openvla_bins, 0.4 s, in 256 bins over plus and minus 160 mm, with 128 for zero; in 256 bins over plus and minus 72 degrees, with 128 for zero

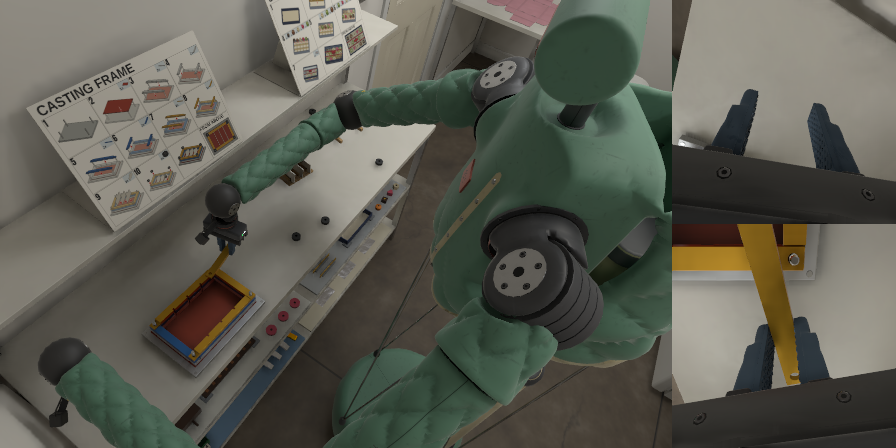R -315 71 1312, -13 63 77, -93 -35 13, 19. L -533 389 1017, -11 62 78, -94 -33 13, 46. Base. Camera 2027, 12 -62 -78

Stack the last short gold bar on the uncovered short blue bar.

88 188 72 136 93 85 1 128 128 128 128 128 128 106 128 128 128
